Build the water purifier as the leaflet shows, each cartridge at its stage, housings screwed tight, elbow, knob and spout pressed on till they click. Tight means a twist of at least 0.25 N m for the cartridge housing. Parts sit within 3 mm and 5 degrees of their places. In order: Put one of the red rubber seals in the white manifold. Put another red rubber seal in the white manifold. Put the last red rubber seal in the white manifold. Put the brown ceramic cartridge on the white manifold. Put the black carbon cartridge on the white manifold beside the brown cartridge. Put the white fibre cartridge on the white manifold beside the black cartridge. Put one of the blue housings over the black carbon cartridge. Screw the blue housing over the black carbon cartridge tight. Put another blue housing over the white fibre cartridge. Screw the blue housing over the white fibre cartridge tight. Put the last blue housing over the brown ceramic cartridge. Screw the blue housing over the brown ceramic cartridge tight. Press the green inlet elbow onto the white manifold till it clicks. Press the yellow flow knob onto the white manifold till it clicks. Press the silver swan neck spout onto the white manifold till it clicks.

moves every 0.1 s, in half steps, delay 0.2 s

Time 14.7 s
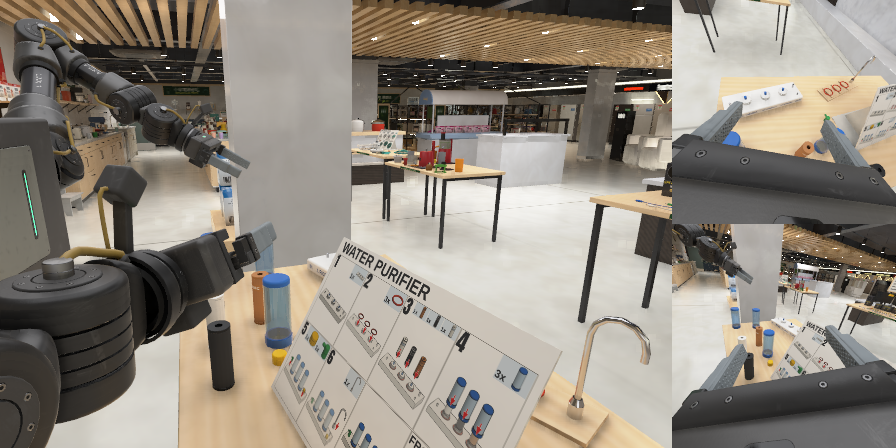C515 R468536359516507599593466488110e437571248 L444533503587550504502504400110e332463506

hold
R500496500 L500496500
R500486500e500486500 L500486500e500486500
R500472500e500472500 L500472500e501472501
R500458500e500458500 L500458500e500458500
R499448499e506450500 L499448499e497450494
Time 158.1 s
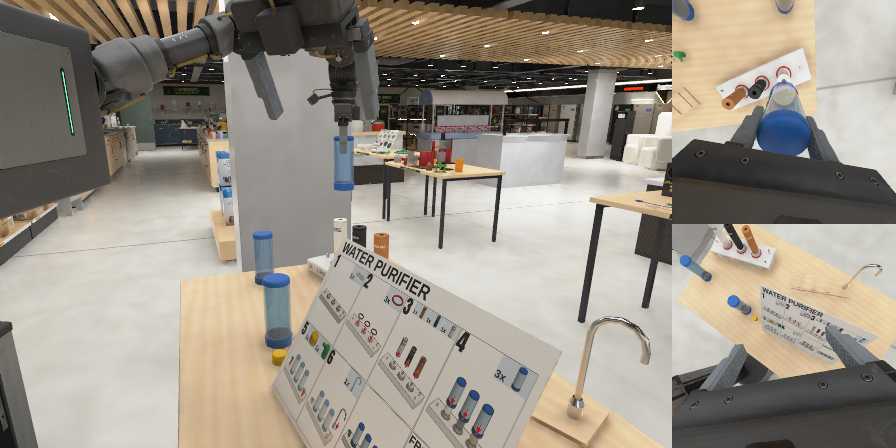C515 R495500369522586546590500457110e458463289 L506526544500600500505500600056e448450520

hold
hold
hold
hold
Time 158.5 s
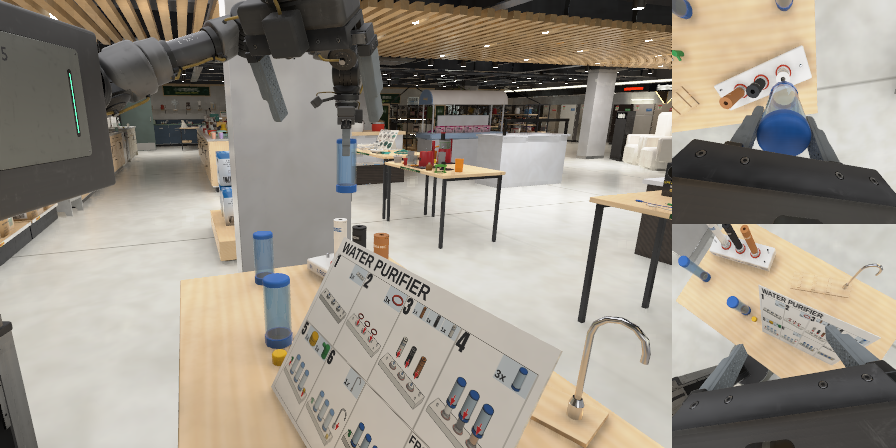C515 R497501373521587545591500458110e459463289 L508529547500600499505501600056e448451521

hold
hold
hold
hold
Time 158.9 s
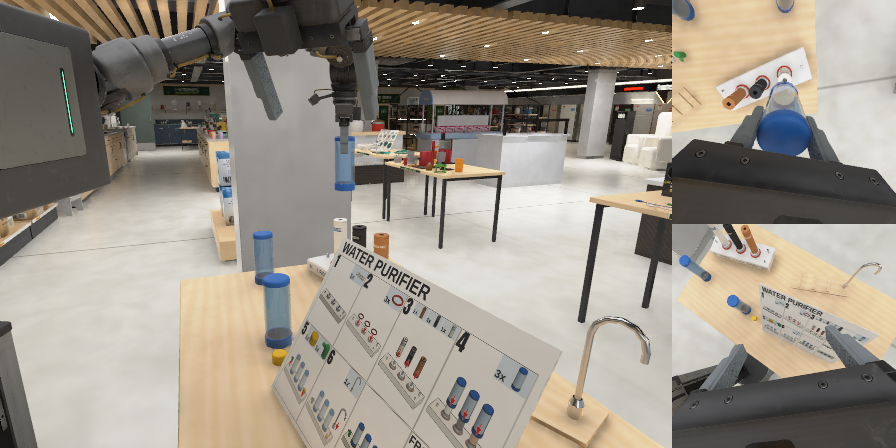C515 R496501371522586546590500457110e459463289 L507527545500600500505500600056e448451521

B504500510
B511500526
R503500502 L500500503 B518501542
B519501547
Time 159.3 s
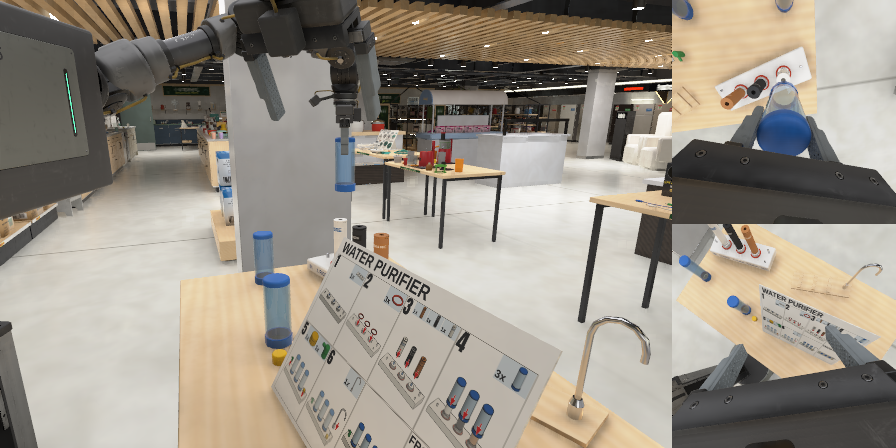C515 R497501372521586546591500458110e460463290 L506527547500600500504500600056e448451521

L504508511 B515501538
R499500504 B507500518
R489496489 L493490490
hold
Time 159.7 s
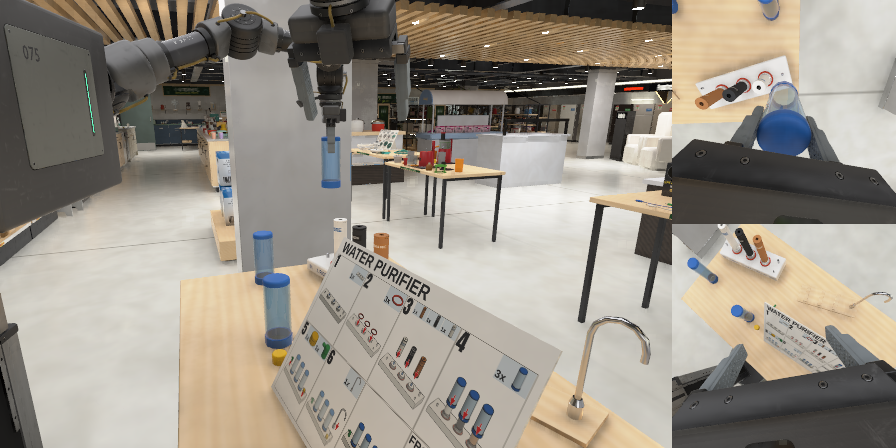C515 R508501390515587548595500469110e479463303 L496529564500600499492501600056e439451531

L497488486
hold
hold
hold
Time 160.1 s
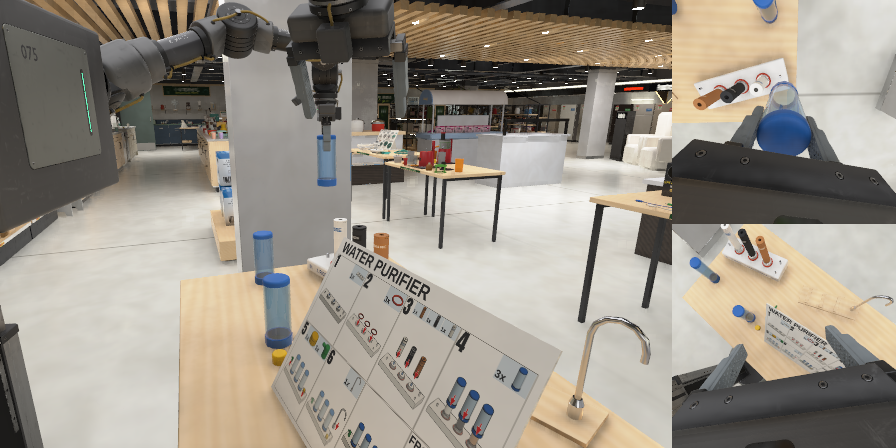C515 R506501388516586548595500470110e480463303 L493526563500600500491500600056e439450532

R497498503
hold
hold
hold
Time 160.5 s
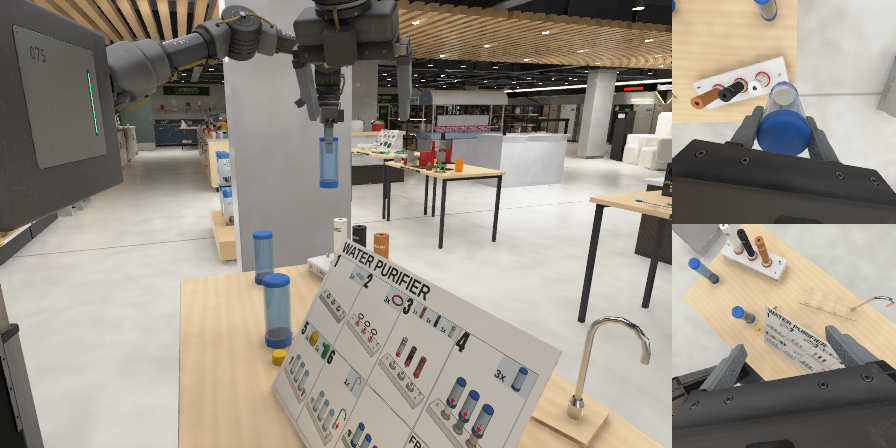C515 R507501391515587548595500470110e480464303 L495528565500600499491501600056e439451531

B498500495
B492500481
B485500464
R493496490 L497492492 B481501454
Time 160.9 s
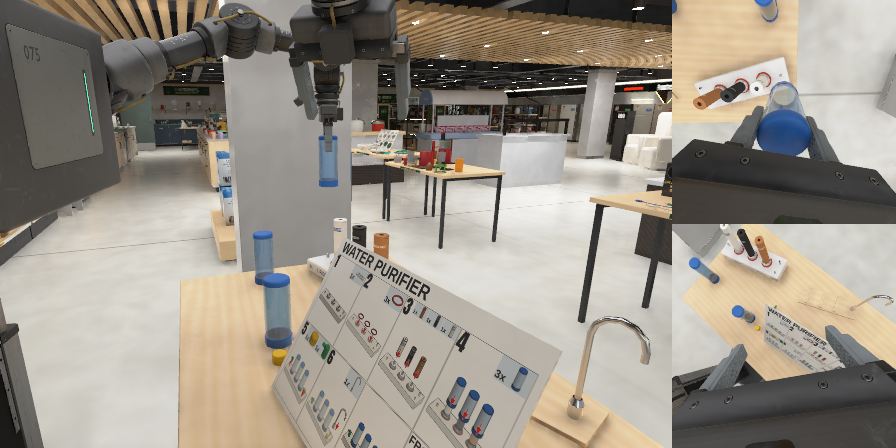C515 R507501389515586548595500469110e480463303 L495528563500600500492500600056e439451531

B483501457
B489500473
R503502503 L500502503
R509504517 L503512515
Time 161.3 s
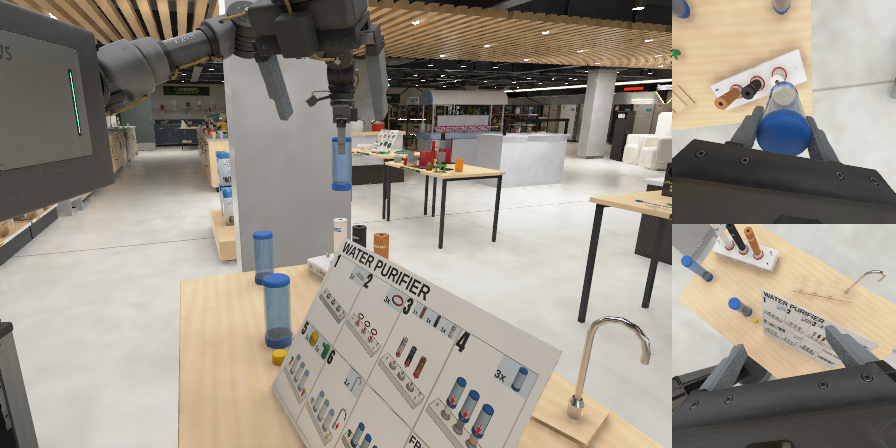C515 R497501373521586546591500459110e461463290 L506527547500600500503500600056e447451521

L505512516
R501500506
hold
hold
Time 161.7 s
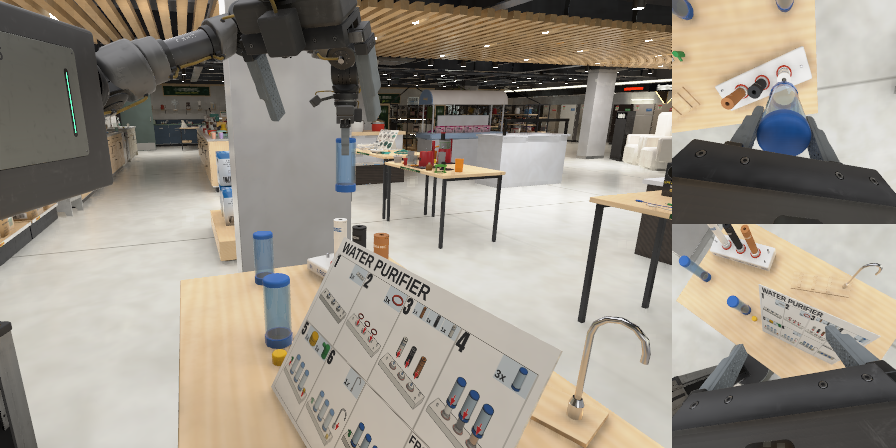C515 R497501372521587545591500458110e459463289 L507529547500600499505501600056e448451521

hold
hold
hold
hold
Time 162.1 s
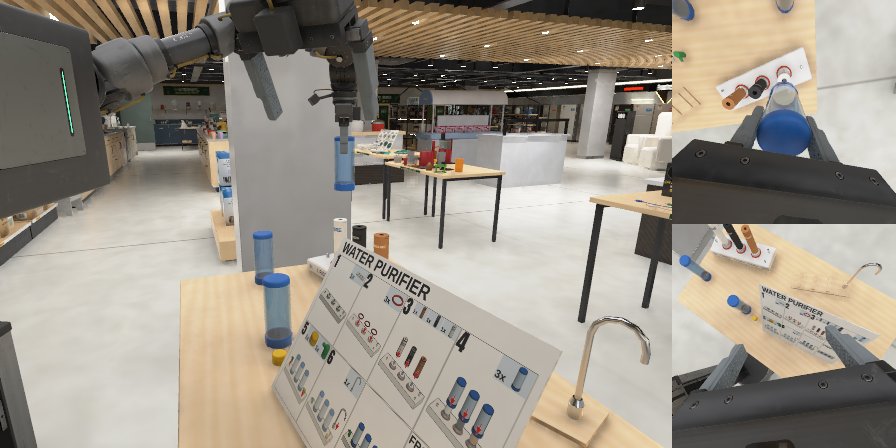C515 R496501370522586546591500458110e459463289 L506527545500600500504500600056e448451521

B501500502
B505500512
B512500529
L502502504 B518501543
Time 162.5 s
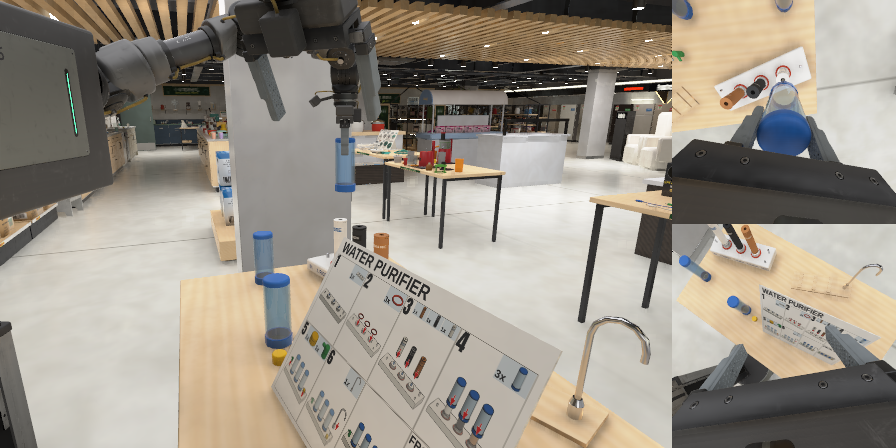C515 R497501372521586546591500458110e459463289 L507528547500600499504501600056e448451521

R507502511 B519501547
B514501536
hold
R490496487 L493488490
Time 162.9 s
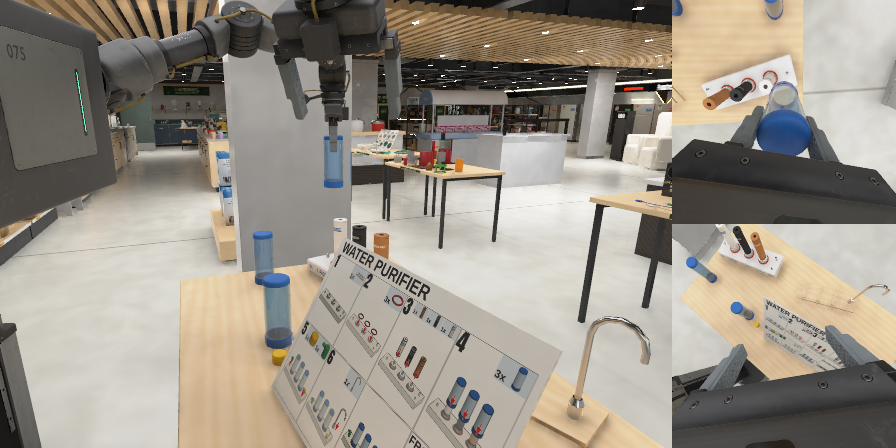C515 R505501386517586548594500467110e476463300 L497527560500600500494500600056e441451529

hold
R495498486
hold
L506510509
